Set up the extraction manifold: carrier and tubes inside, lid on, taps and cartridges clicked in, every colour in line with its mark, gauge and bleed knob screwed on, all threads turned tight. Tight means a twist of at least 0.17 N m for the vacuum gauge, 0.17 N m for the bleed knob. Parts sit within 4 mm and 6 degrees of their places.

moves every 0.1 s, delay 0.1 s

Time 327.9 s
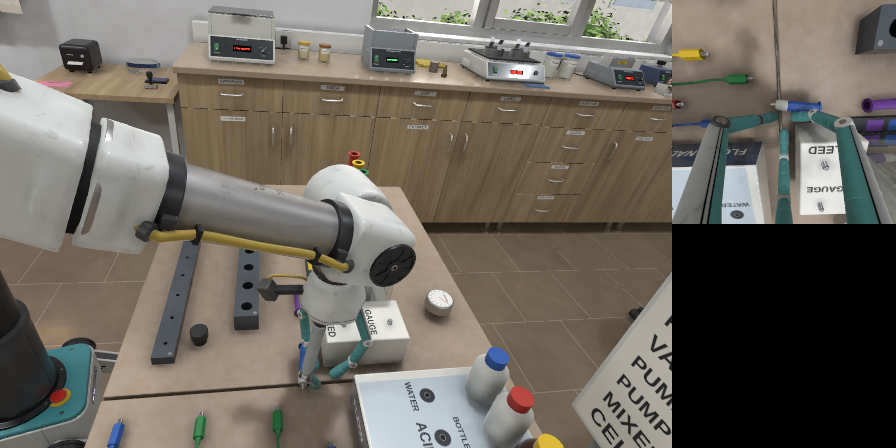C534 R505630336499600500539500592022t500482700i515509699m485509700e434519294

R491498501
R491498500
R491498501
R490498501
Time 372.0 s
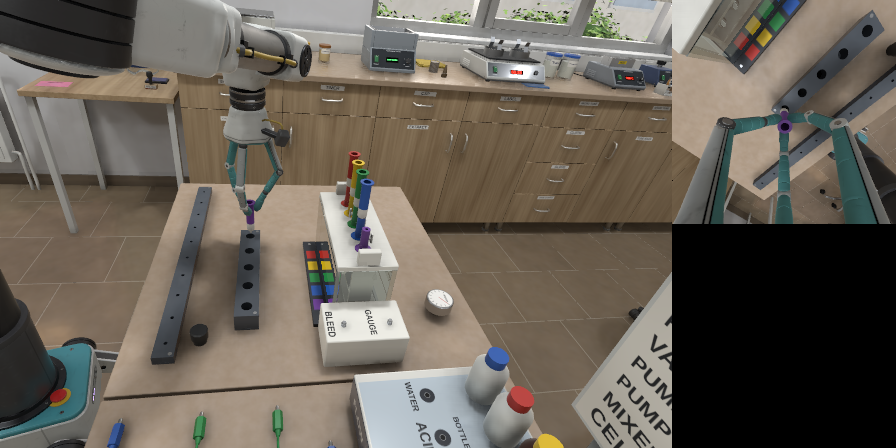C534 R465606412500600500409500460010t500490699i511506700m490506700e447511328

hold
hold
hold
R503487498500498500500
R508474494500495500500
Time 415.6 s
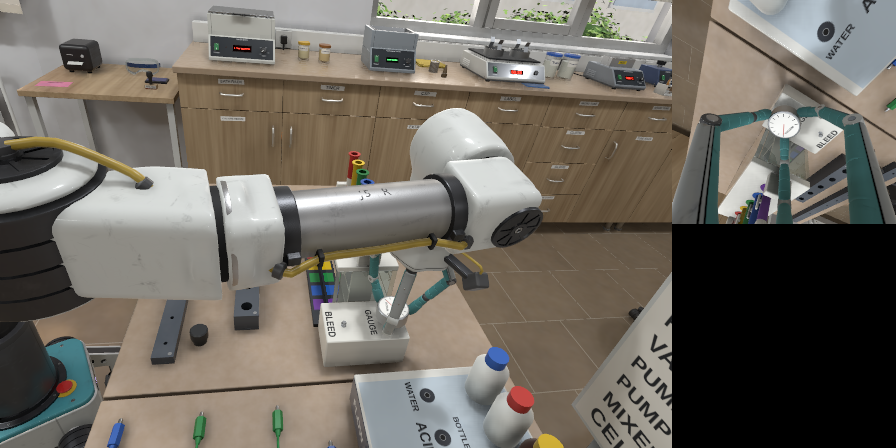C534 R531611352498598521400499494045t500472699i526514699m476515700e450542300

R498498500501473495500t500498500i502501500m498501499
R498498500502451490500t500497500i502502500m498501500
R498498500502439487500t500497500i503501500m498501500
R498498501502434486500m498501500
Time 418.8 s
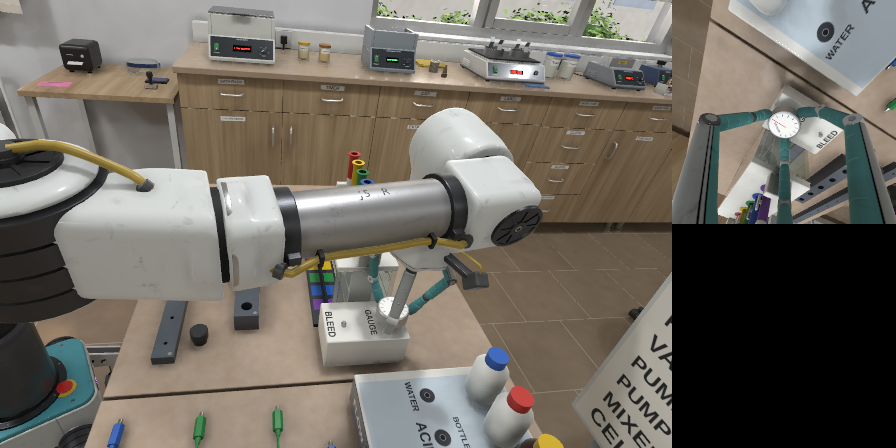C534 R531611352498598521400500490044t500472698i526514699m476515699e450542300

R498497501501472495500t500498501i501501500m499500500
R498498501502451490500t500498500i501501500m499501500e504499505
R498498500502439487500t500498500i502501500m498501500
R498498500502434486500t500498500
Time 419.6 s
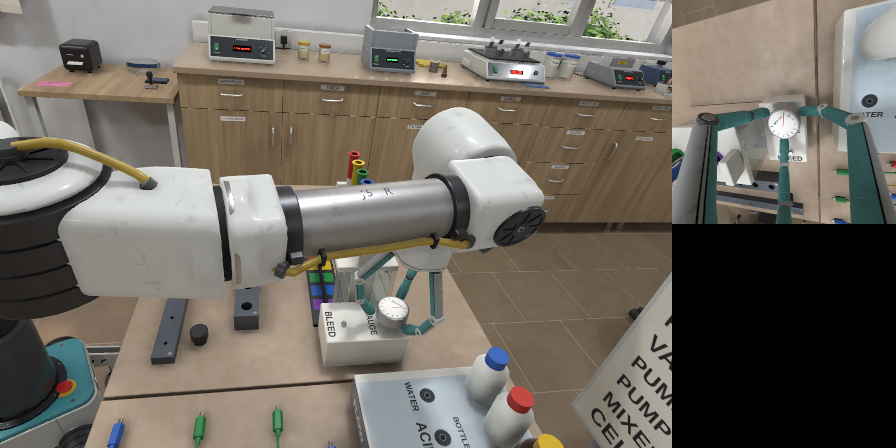C534 R531611352497598521465518408053t500467699i529516699m471517700e450542300

R498499500501490498500
hold
hold
hold
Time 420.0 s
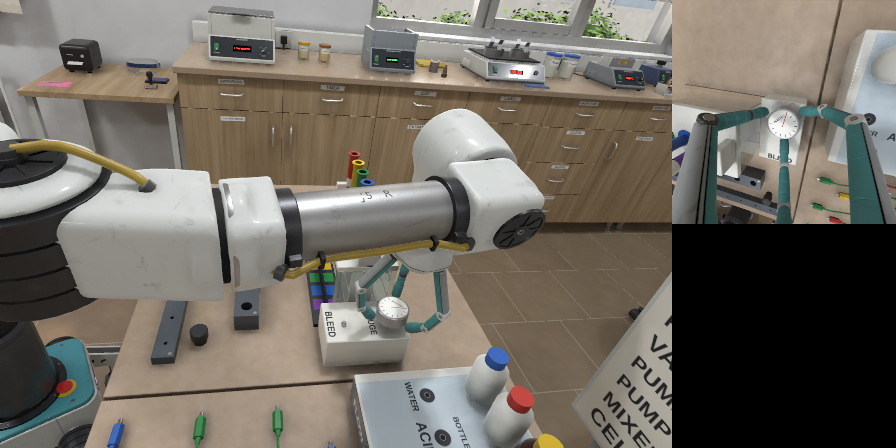C534 R531611352496598521474520405054t500467700i529516700m471517700e450543300

hold
R499498500499510502500i499500500m501499500
R499498500499521504500t500505499i493496498m507496498
R498498501498538508500t500502500i497499500m502498500
R498498501498553510500t500503499i496498499m503498499
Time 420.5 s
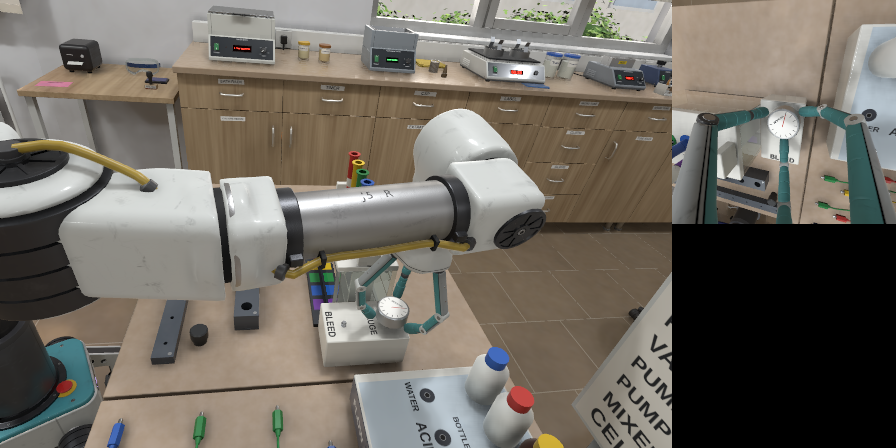C534 R531611352497598521460518410048t500469699i526515699m474515699e450543301

R498498501498562513500t500508499i489494498m510494498
R498498501498566513500t500514496i480490494m519489494e502499502
R498498501498568514500t500515496i478489493m520487493
R498498501498563513500t500510497i483493495m515490495
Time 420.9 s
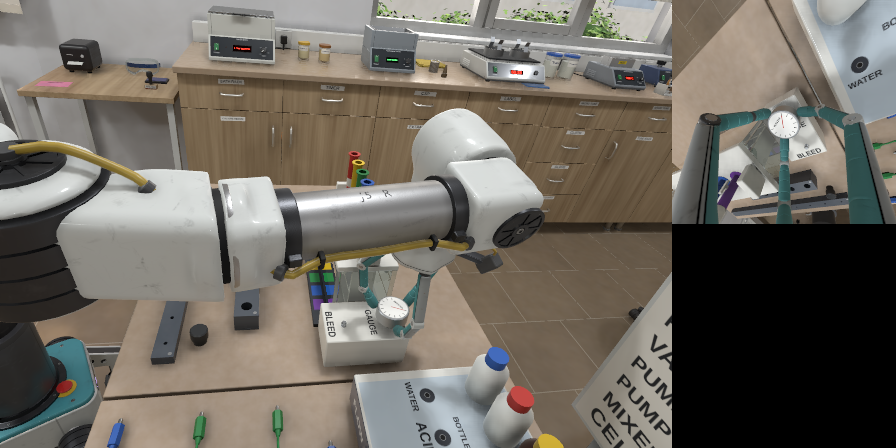C534 R531611352497598521410507457045t500472698i527513699m475516699e450542300

R498498500499537508500t500502500i494498499m505496499
R498497501500505502500t500498501i500501500m499500500
R498497501501472495500t500497501i501502500m498500500
R498498501502451490500t500497500i502502500
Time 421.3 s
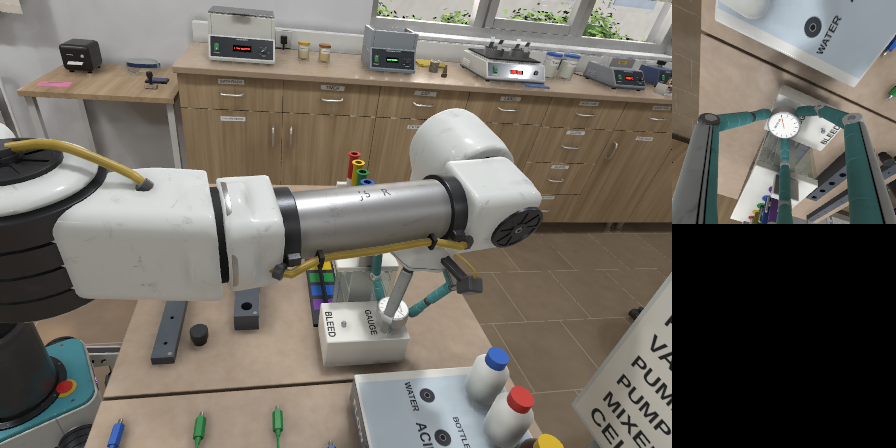C534 R531611352498598521400499491048t500470699i528513699m474517700e450542300

R498498500502439487500m498501500
R498499499502434486500i501500500
R498498500502433486500e501499503
R498498500502437487500t500501501i497501500m502498500
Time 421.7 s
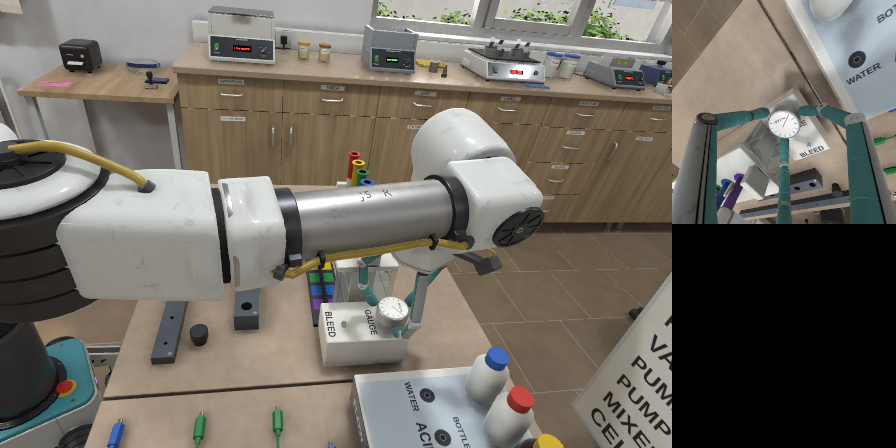C534 R531611352497598521429513430052t500468698i530515699m472517699e450543300

R498498501502463492500t500503501i495500500m503497500
R498499500500495499500t500499501i499501500m500499500
R498499500499528506500t500503499i494497499m506496499
R498498500498549510500t500509497i486492496m514492496
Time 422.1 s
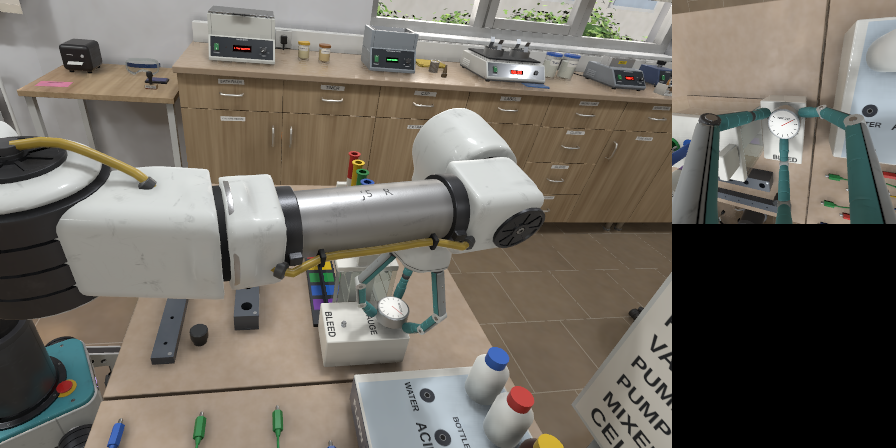C534 R531611352497598521459518411050t500469700i528516699m473516699e450542300

R498498500498561512500t500516495i478488493m521488493
R498498501498566513500i479489494
R498498501498568514500t500513497m519487494
R498497500498563514500t500509498i484493496m514490495
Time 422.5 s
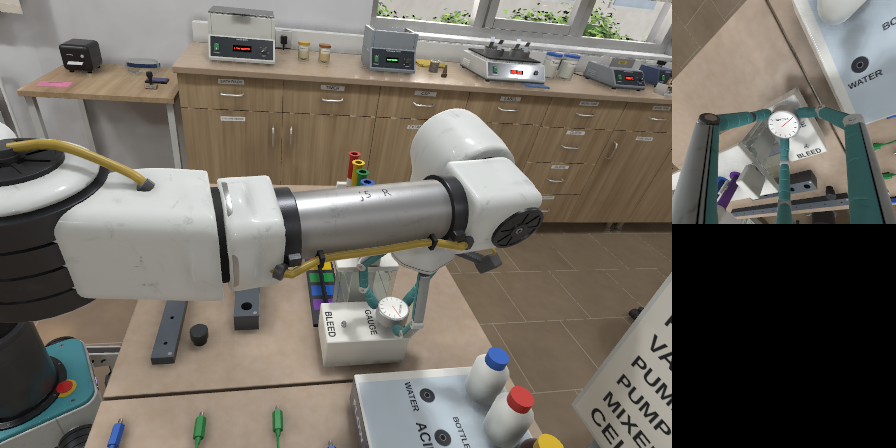C534 R531611352498598521410507457044t500472698i526514699m477515699e450542300

R498497500499537508500t500503500i494498499m504496499
R498498500500505502500t500499500i500501500m499500500
R498498500501473495500t500498500i501501500m499500500
R498498501502451490500t500498500i501501500m499501500e504498505
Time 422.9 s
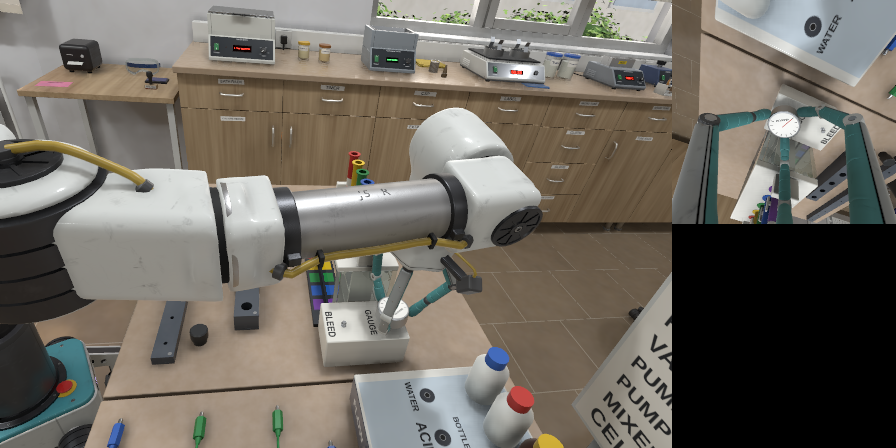C534 R531611352498598521400500491047t500471698i527515699m474515700e450543300

R498498501502439487500i501500500m500501499
R498498500502434486500m500501499
R499498500502433486500
R499499500502437487500t500500502i498500501m501498501
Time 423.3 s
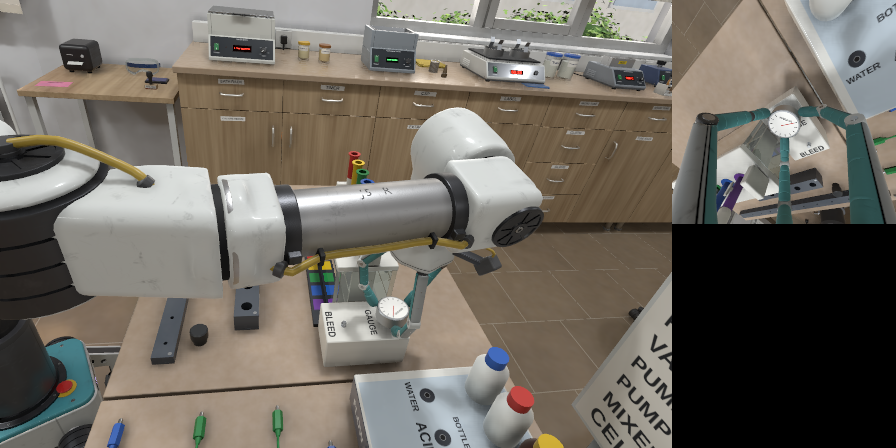C534 R531611352497598521429513431050t500469698i528515699m474516699e450542300

R498499500502463492500t500501501i495498500m503497500
R498498500500494499500t500508499i487493497m512492497
R498498500499527505500t500514496i480488494m520489494
R498498501498549510500t500514496i480489494m520489494
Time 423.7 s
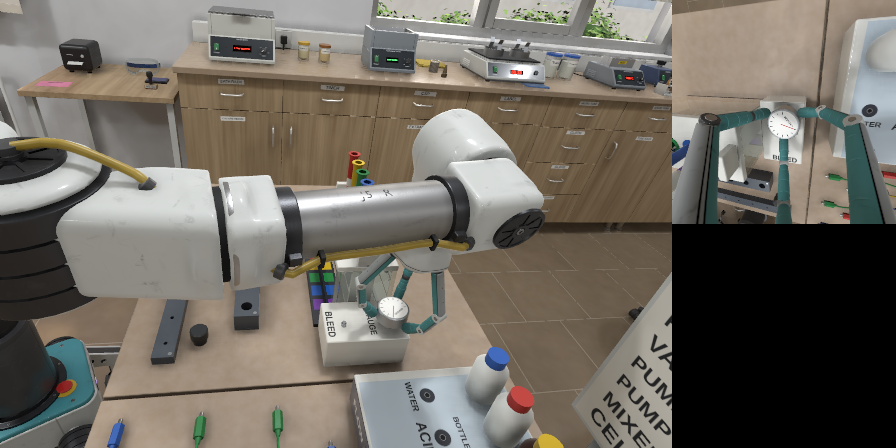C534 R531611352497598521459518411045t500471699i526514699m475514699e450542300

R498497501498562513500t500512497i482491495m517489495
R498497500498566514500t500510498i483492495m515489495
R498498500498568514500t500509498i483493495m514490495
R498498500498563513500t500506499i488495497m510493497
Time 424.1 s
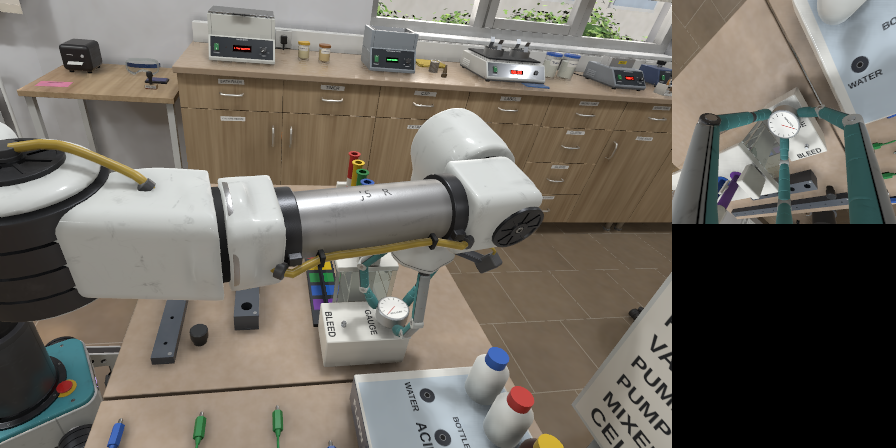C534 R531611352497598521410507457044t500472698i526514699m476514699e450542300

R498498500499537508500t500502500i496499499m504498499
R498497501500505502500t500499500i501501500m500501500
R498498501501472495500t500499500i501501500m499500500e504499506
R498498501502451490500t500498500i502501500m499501500
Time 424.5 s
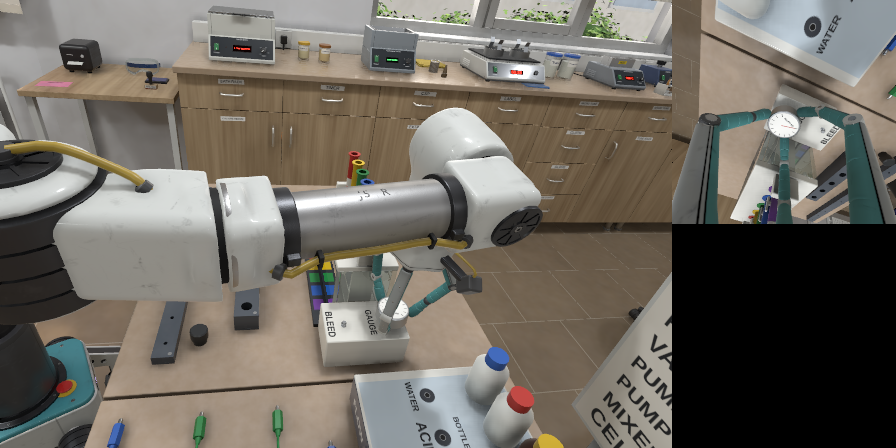C534 R531611352498598521400499491047t500471698i527515699m475515700e450542300

R498498500502439487500t500498500i502500500m498501500
R498498500502434486500i502500500
R499499500502433486500m498501500
R499499500502436487500t500499500i500501500m498501499
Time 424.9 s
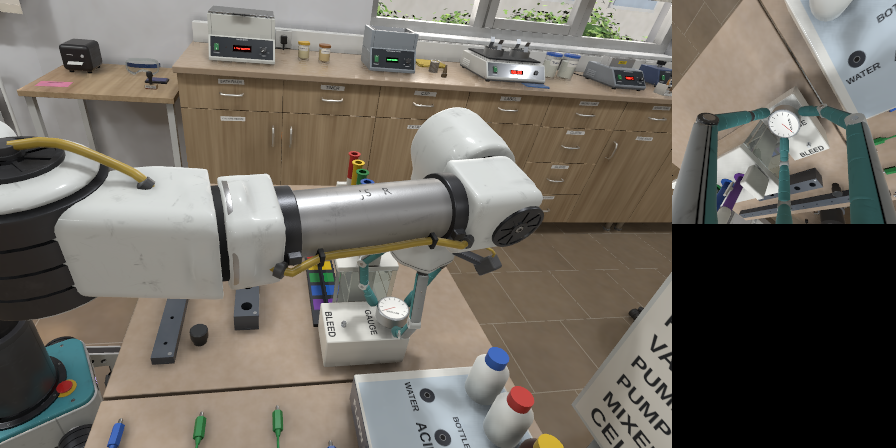C534 R531611352497598521429513430051t500468698i529515699m473516700e450542300

R498499500502454490500t500498501m498501500
R498498500
R498497500501490498500i500501500
hold
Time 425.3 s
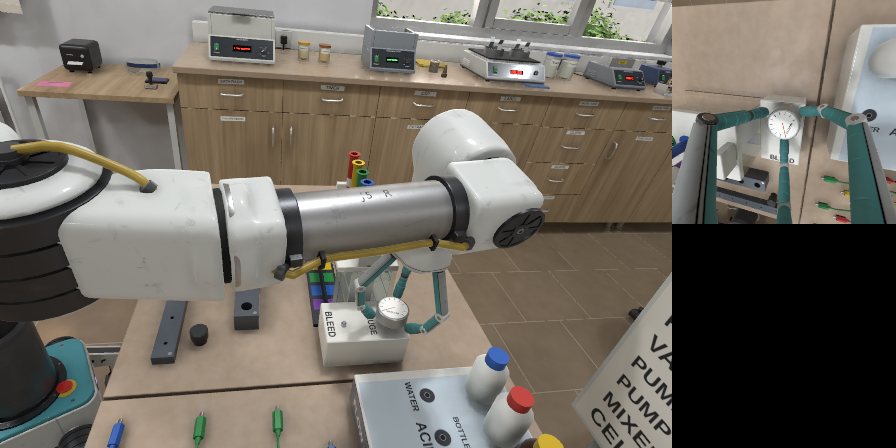C534 R531611352497598521471519406054t500467699i529516699m471517700e450543300

hold
hold
hold
R498498501499510501500t500505500i496498500m504497500
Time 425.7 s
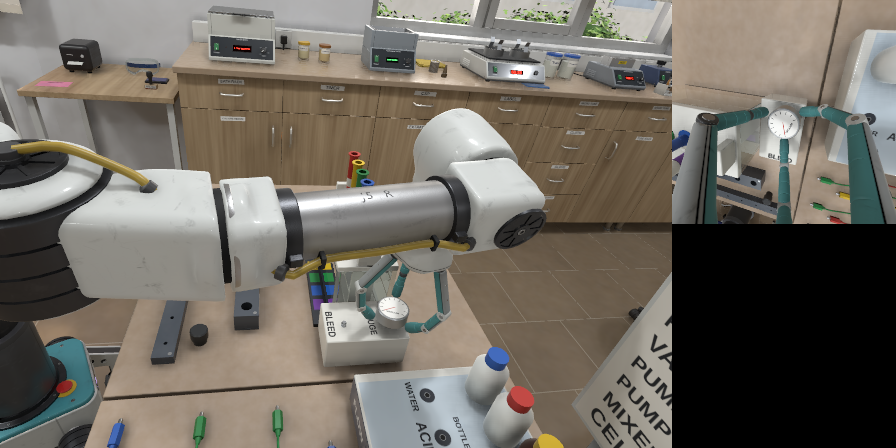C534 R531611352496598521474520406055t500466699i529517699m471518700e450543301

R498499501499521504500
R498498500499538508500
R498498500498553511500t500504499i494497499m506497498
R498498500498562513500t500510497i487493496m513492496e503498503
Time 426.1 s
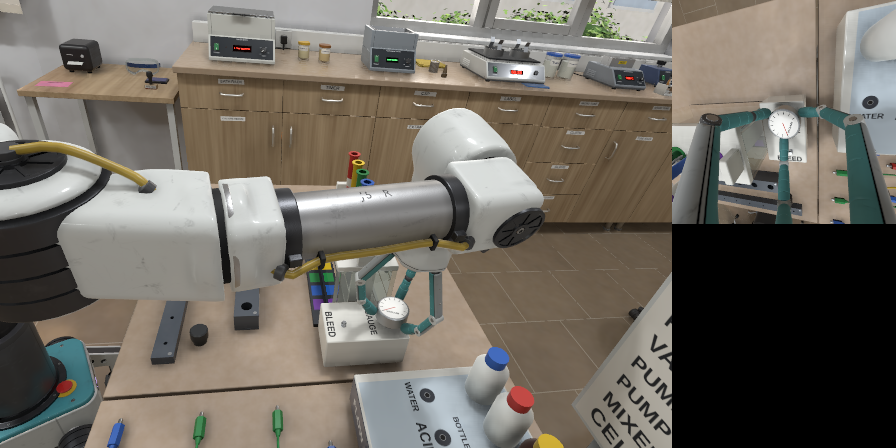C534 R531611352497598521447516417047t500471700i527515699m474515700e450543300

R498499500497566514500t500513496i483491495m517490494
R498498500498568514500t500511497i484493496m514491496
R498498500498563513500t500507498i489495497m510493497
R498498500499537508500t500502500i496498499m503497499
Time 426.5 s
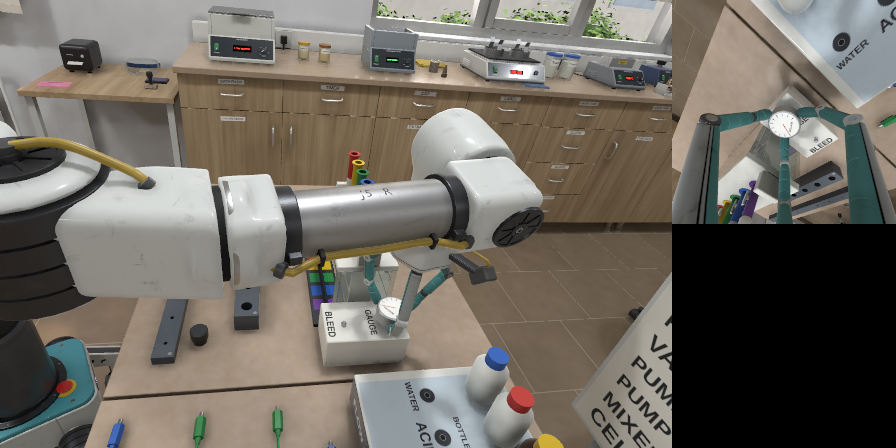C534 R531611352498598521401501484044t500473698i526514699m476515699e450542300

R498498500500505501500t500499501i501500500m499500500
R498498501501473495500t500498501i501501500
R498498500501451490500t500498500i502501500m498501500
R498498500502439487500t500498500i502501500m498502500
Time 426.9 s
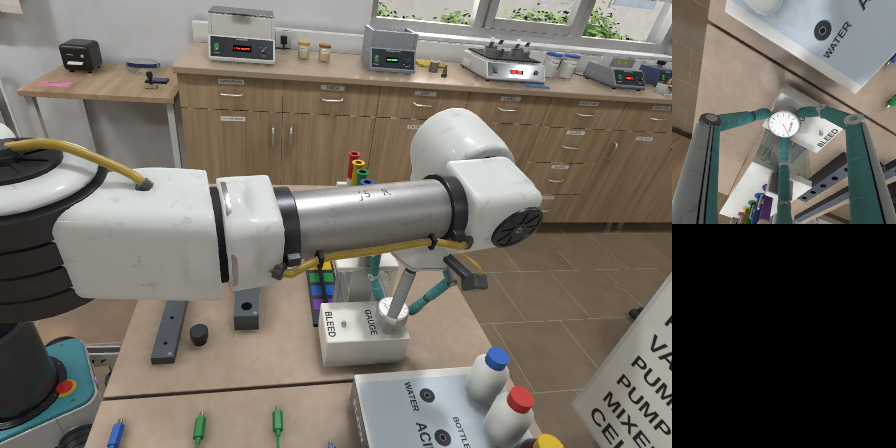C534 R531611352497598521404504471049t500470699i528515699m474515700e450542300

R498498500502434486500
R498498500502433486500t500499500m498501500e502500504
R498499501502437487500t500502501i498500501m502498500
R499498501502463492500i496499501
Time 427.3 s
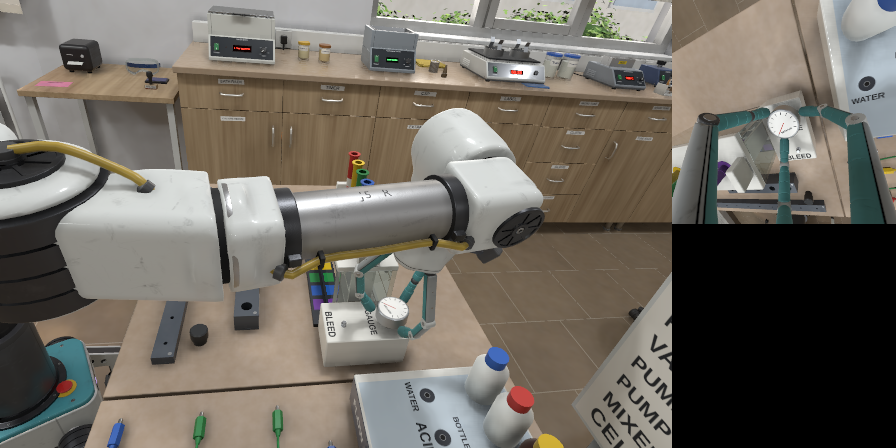C534 R531611352497598521451517414052t500469699i529516699m472517700e450542300

R498499500500494499500t500502500m503498500
R498498500499527506500t500505499i494497499m506496499
R498498500498549510500t500501500i498499500m501499500
R498498500498562513500i498499499m501499500
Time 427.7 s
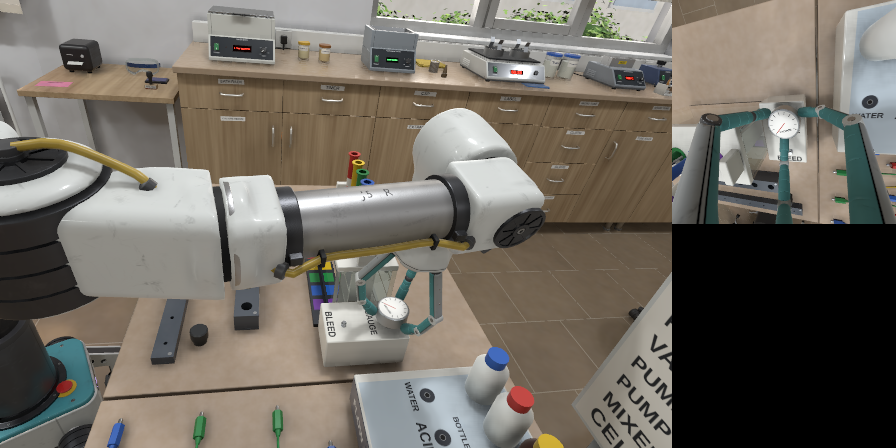C534 R531611352497598521440515421046t500471700i527515700m475515700e450542300

R498498500498567514500i497499499
R498499501498568514500
R498498501497563513500t500498499i499502499m498500499
R498498501498537508500t500495499i501503499m496501499
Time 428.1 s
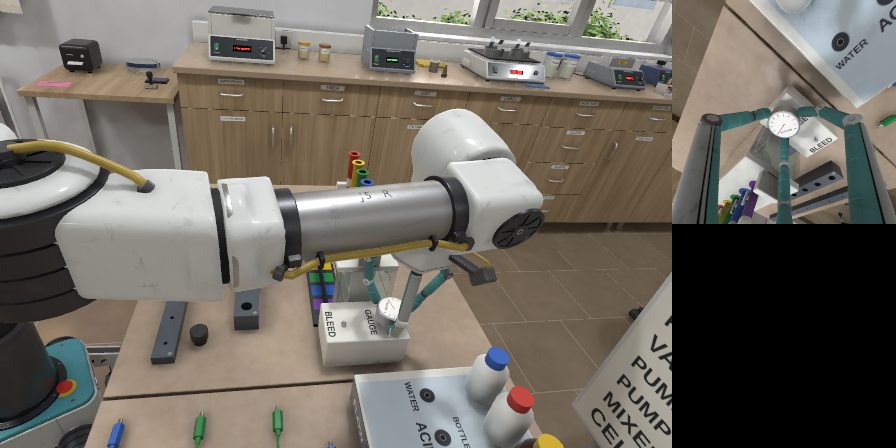C534 R531611352497598521403502476047t500470700i527514699m474516700e450543300

R498498501500505501500i501503500
R499498500501472494500i502502500e503498504
R498498500502450489500i502501501m497501501
R498498500502439487500t500501501m499501501
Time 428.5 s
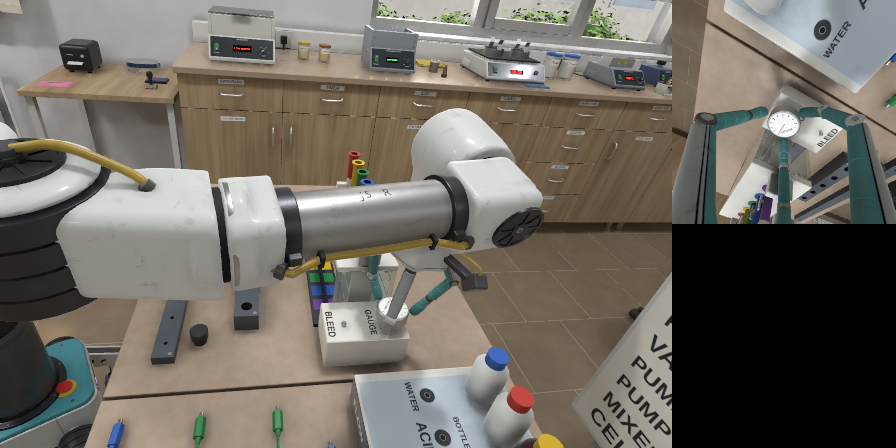C534 R531611352497598521404503471055t500465699i529518699m470517699e450542300

R498498500502434486500i501499500
R499499500502433486500i500499500m501500500
R499498500502437487500t500503500i498498500m503498500
R498498500502463492500t500505500i496498500m505497500
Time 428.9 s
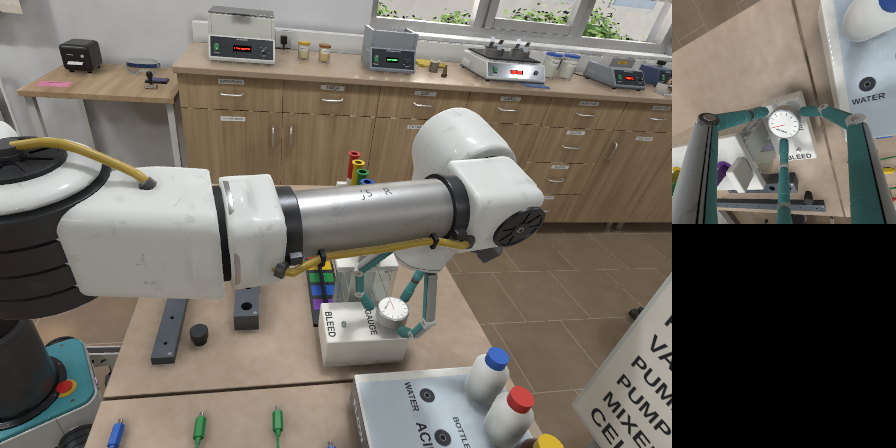C534 R531611352497598521452517414054t500467700i529517699m471517700e450542301

R498498500501495499500t500502500i499500500m502499500
R498498500499528505500t500507498i493496498m507496498
R498498501498549510500t500512497i486492496m514492496
R498498501498561513500t500515496i482490495m518490495
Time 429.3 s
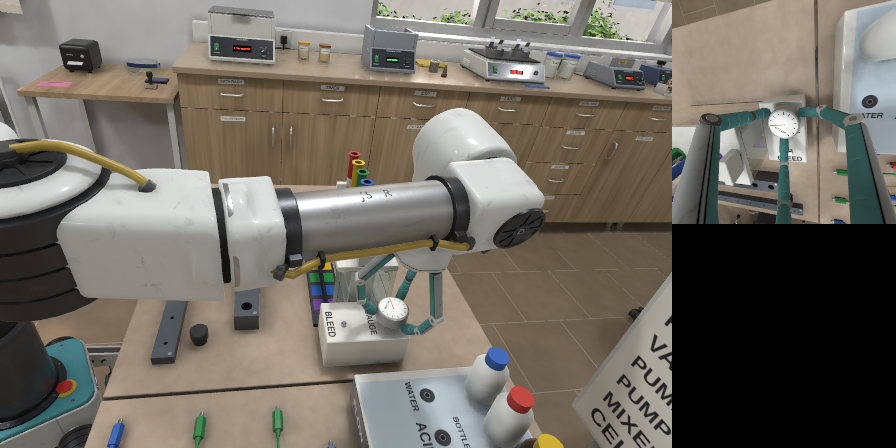C534 R531611352497598521440515421045t500472699i526514699m475515699e450543300

R498498500498566514500e502498503
R498498500498568514500t500511497i484493496m513490496
R498498500498563513500t500507499i488495498m509492497
R498498500499537508500t500502500i496498499m503497499
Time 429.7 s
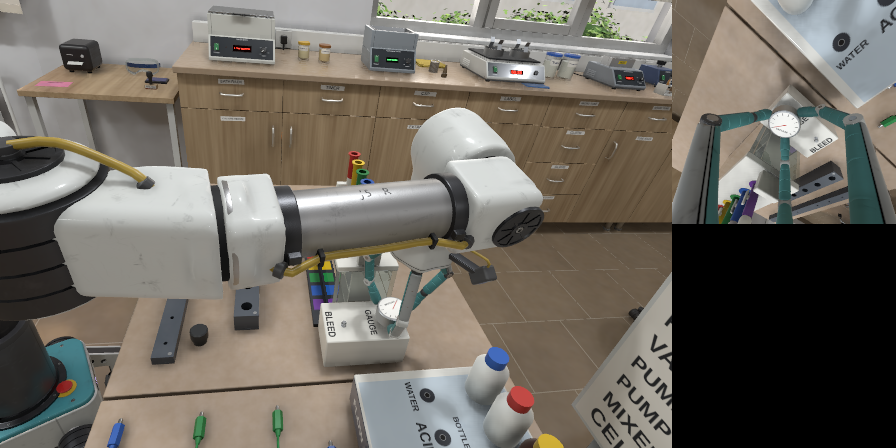C534 R531611352498598521401501484044t500473698i527514699m476516700e450542300

R498498500500505502500t500499500i500501500m500501500
R498498501501473495500t500499500i501501500m499501500
R498498501501451490500t500498500i501501500m499501500
R498499500502439487500t500498500i502501500m499501500
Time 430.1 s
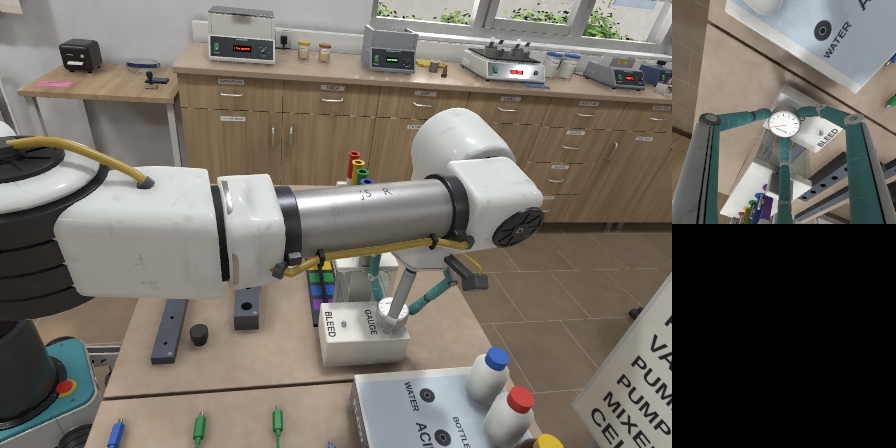C534 R531611352497598521404504471049t500470699i528515699m474517700e450542300

R498499500502434486500t500498500i502501500m499501500
R498499500502433486500t500498500m498501500
R498498501502436486500t500498500i500501500
R498498501502453490500m498500499
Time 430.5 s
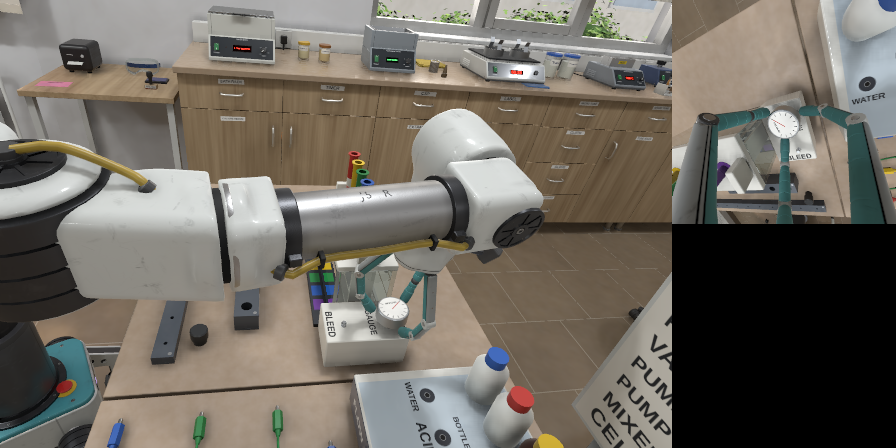C534 R531611352497598521452517414053t500468699i530516699m472518700e450543300

R498498500m498499500
Rt500499501
hold
hold
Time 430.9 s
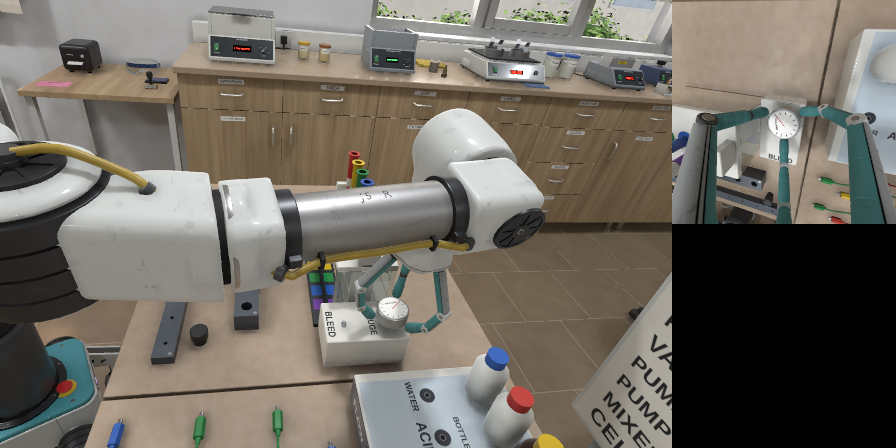C534 R531611352497598521473520406055t500466700i530517699m470517700e450543300

hold
R498498500500509502500t500505500i496498501m505497500
R498498501499521504500
R498498500498538508500e502497503
R498498501498553511500t500505498i494497498m505497498
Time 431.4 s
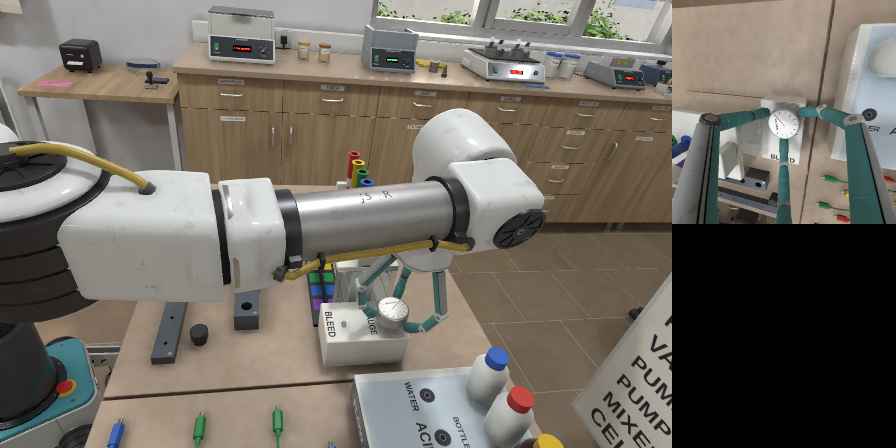C534 R531611352497598521460518410048t500470700i527515700m474515700e450543300

R498498500498562513500t500509498i489494497m510494497
R498498500498566514500t500507498i490496497m509494497
R498498500498568514500m508494498
R498498500498563513500t500504499i493497498m506496498
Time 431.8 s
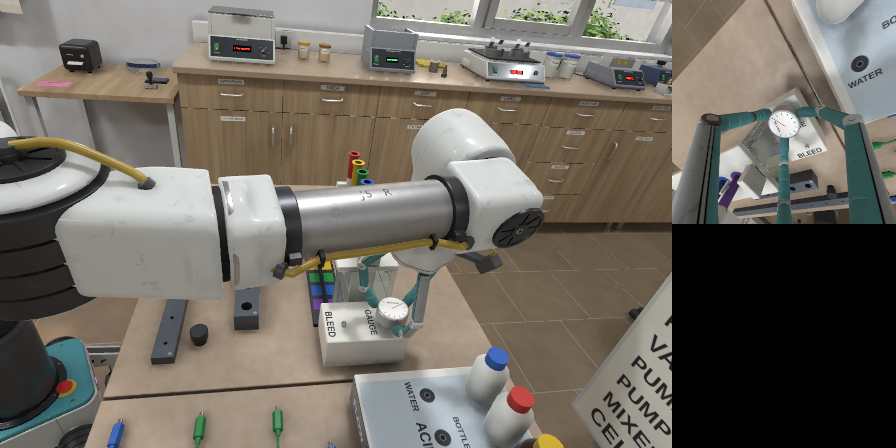C534 R531611352497598521410507458045t500472699i527514699m475515699e450542300

R498498500498537508500t500501500i498499500m502499500
R498498500499505501500t500499500i501500500m499500500
R498498501501473495500t500499500i501501500m499501500
R498498500502451490500t500498500i502501500m498501500
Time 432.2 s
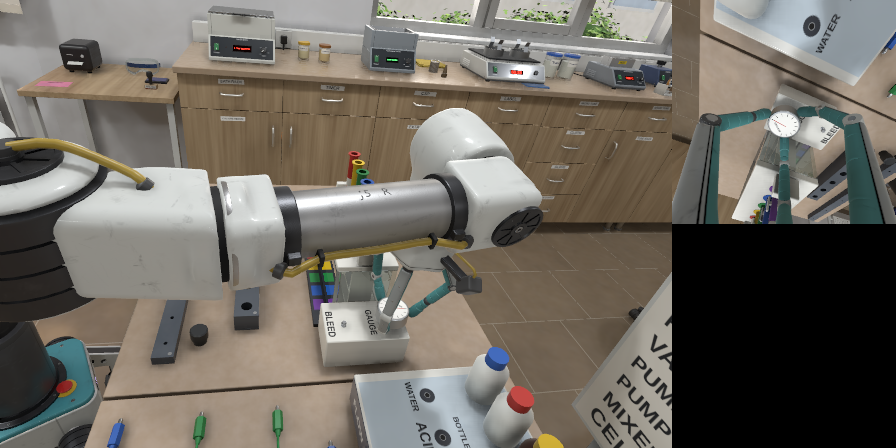C534 R531611352498598521400499492048t500471699i528514700m474515700e450542300

R498498500502439487500t500498500i502502500
R498498500502434486500t500498500i502501500m498501500
R498498500502433486500t500498500e502500504
R499498501502437487500t500502501i497499500m503498500
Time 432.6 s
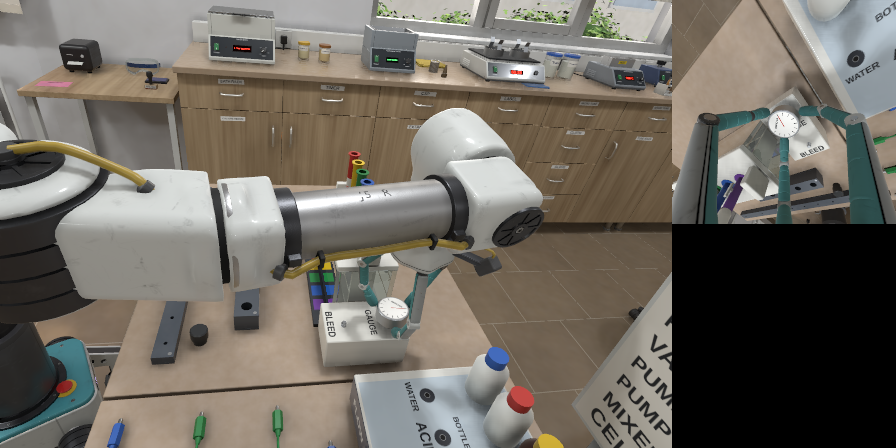C534 R531611352497598521428512431052t500468699i530516700m472517700e450543300

R499498501502461492500t500504501i495498500
R498499501501490498500t500504500
R498499500500517503500i496499499m504498499
R498499500499533507500t500507498i490495497m510494497
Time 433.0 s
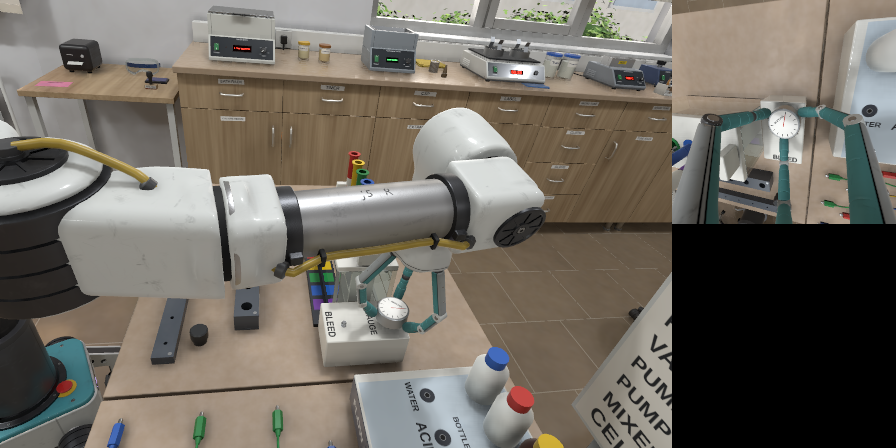C534 R531611352497598521461518410047t500471700i527515700m474515700e450542300

R498498500499534507500t500511496i484492495m515490495
R498498500499528506500t500512497i484492496m516489495
R498498500499522504500i483492496m516489495
R498498500499519504500t500515496i479490494m520487493
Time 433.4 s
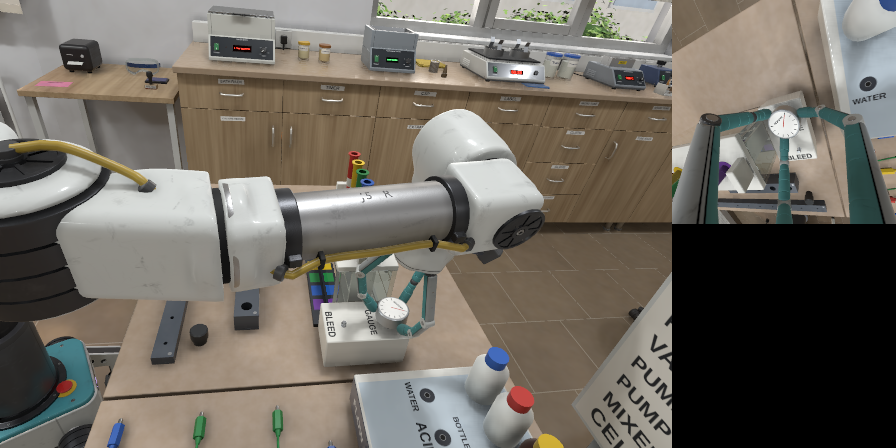C534 R531611352497598521431513429044t500472699i526514699m476515699e450543300

R498498500499518504500
R498498501499518504500m520487493
R498498500500518504500
R498498500500518504500i478490494m521486493
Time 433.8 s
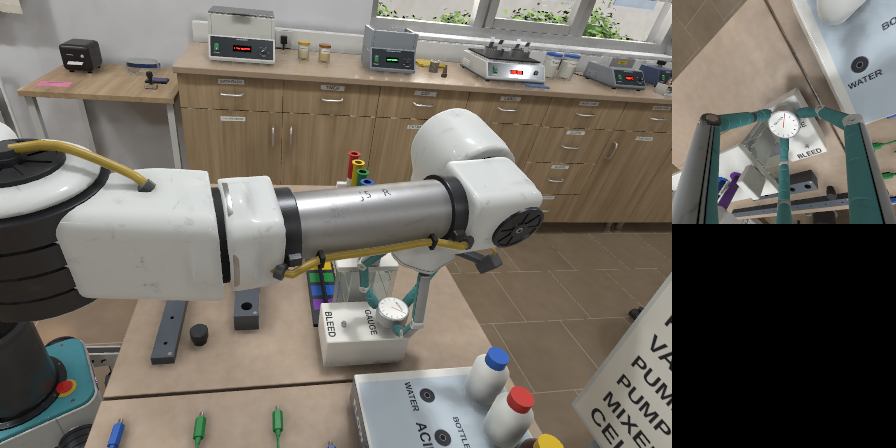C534 R531611352498598521417509445043t500473698i526514699m476515699e450543300

R498498500500518504500
R498498500499518504500m522485492
R498498500499518504500
R498498500500518505500t500513497i479490494m521485492
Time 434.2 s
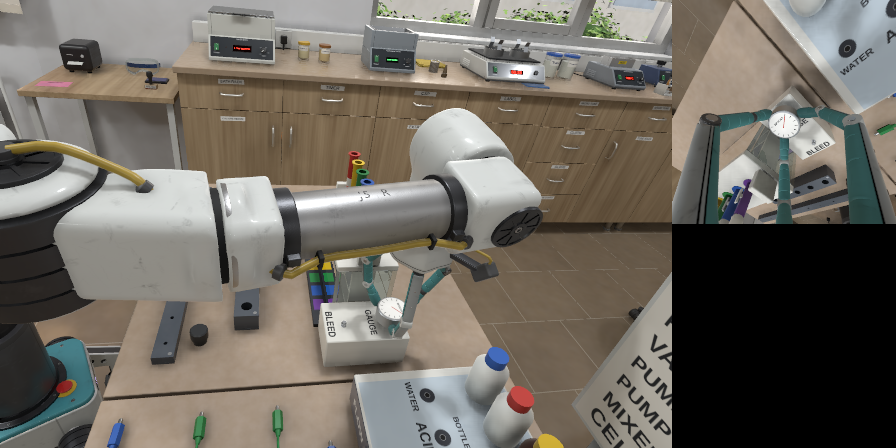C534 R531611352498598521407506463043t500473698i525514699m476515700e450543300

R498498500500518505500
R498498500500518505500
R497497501500518504500i479492494m520485492
R497497500500518504500
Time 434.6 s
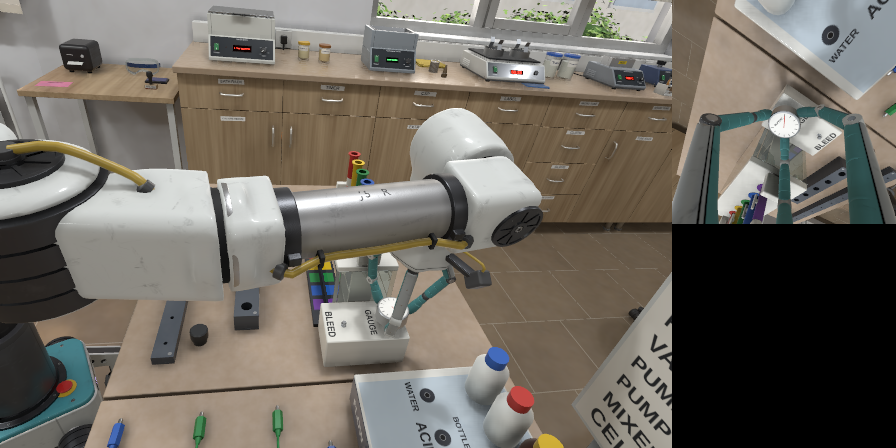C534 R531611352498598520401501483043t500473698i526513699m476516700e450543300

R498497500500515504500i477494494m519484492
R498498500500511503500e502498504
R498498500500508503500i476495494m519483492
R498498500500500500500
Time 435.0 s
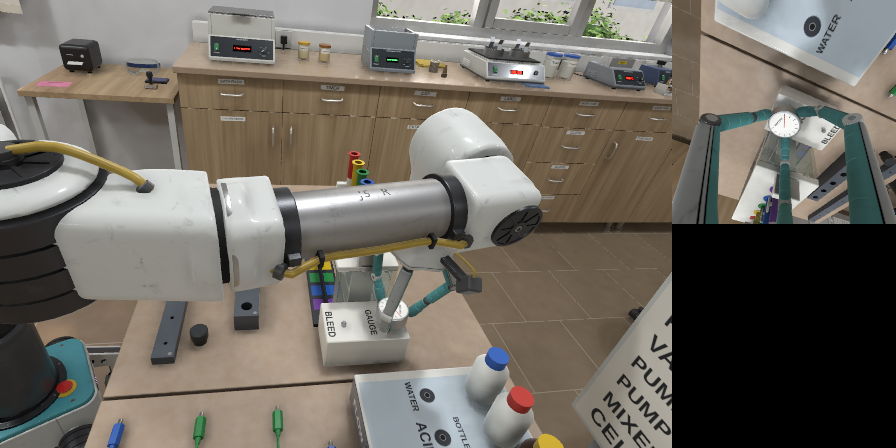C534 R531611352498598520400498499043t500473698i526512699m477516700e450542300

Rm518482492
hold
hold
hold
